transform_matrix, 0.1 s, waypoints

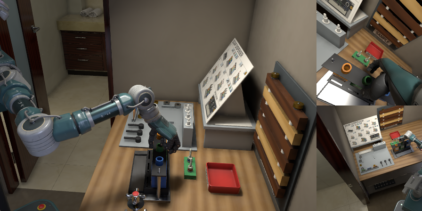R 393 -634 135, -10 15 -98, 71 -68 -17, 56, tips 15 12 125, 24 82 126, 6 82 126, -10 41 64, -22 40 57. Base. Camera -174 -1245 750, 59 66 -47, 75 -66 2
matrix: 0.695 0.712 -0.098 0.393 0.718 -0.681 0.148 -0.634 0.039 -0.173 -0.984 0.135; gripper: 0.056; thumb: 0.015 0.012 0.125; index: 0.024 0.082 0.126; middle: 0.006 0.082 0.126; ring: -0.010 0.041 0.064; little: -0.022 0.040 0.057
base: 0.000 0.000 0.000

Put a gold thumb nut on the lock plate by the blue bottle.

matrix: 0.695 0.712 -0.100 0.392 0.718 -0.680 0.149 -0.633 0.038 -0.176 -0.984 0.135; gripper: 0.052; thumb: 0.015 0.014 0.125; index: 0.024 0.079 0.126; middle: 0.006 0.079 0.126; ring: -0.010 0.040 0.066; little: -0.021 0.039 0.059
base: 0.000 0.000 0.001
